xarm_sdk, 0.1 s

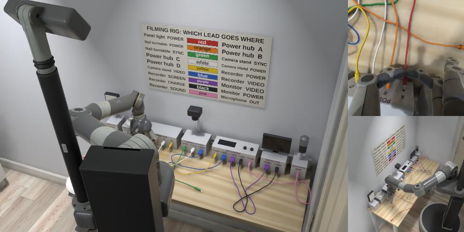R 626 149 41, -7 -8 -99, 13 99 -9, 0, tips 0 -13 158, 30 106 172, 0 8 160, -30 94 177. Base. Camera -809 -318 1312, 79 17 -59, 16 -99 -6
arm.set_servo_cartesian([625.9, 149.1, 40.5, -174.9, -3.1, 172.2])
arm.set_gripper_position(0)
arm.move_thumb(0.0, -13.2, 157.9)
arm.move_index(30.3, 106.0, 171.6)
arm.move_middle(0.0, 7.9, 160.2)
arm.move_ring(-30.3, 94.0, 176.7)
base.move(0.0, 0.0, 0.0)

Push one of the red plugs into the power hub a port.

arm.set_servo_cartesian([630.1, 148.0, 41.4, -174.9, -3.1, 172.2])
arm.move_thumb(0.0, -9.3, 155.6)
arm.move_index(30.3, 107.8, 170.8)
arm.move_middle(0.0, 0.8, 156.0)
arm.move_ring(-30.3, 93.9, 176.8)
base.move(0.2, 0.0, 0.0)
